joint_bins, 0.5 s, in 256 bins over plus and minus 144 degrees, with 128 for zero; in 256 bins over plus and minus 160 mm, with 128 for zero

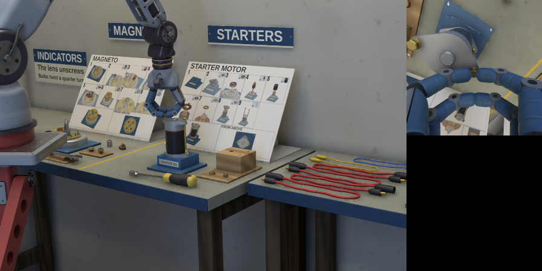R joints 33 40 107 7 28 -129, 667 -297 150, 11 0 -99, 0 100 0, 5, tips 19 -10 130, 18 10 131, -18 5 129, -18 -5 129. Torso joints 555. Base. Camera -1269 -724 573, 96 16 -24, 15 -99 -4

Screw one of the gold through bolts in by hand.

128 128 128 121 127 166 0 127 130 127 128 124 124 128 126 126 128 131 126 128 128 128 128
